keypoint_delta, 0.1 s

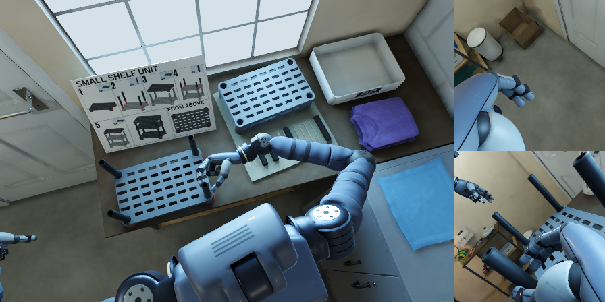R -62 939 223, -42 13 -90, -91 -2 42, 27, tips 15 25 125, 24 68 126, 6 67 126, -10 42 56, -22 42 51. L -559 840 49, 20 97 15, 97 -21 7, 73, tips 15 -3 124, 24 -90 126, 6 -91 125, -10 -40 67, -21 -39 59. Base. Camera 1976, 0 94 34, 100 0 0

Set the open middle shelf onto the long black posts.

R511486523507500497493500503t500496499i500503500m500504499r500498506l500499503 L500500500496501500505499501t500500500i500500500m500500500r500500500l500500500 B500500500
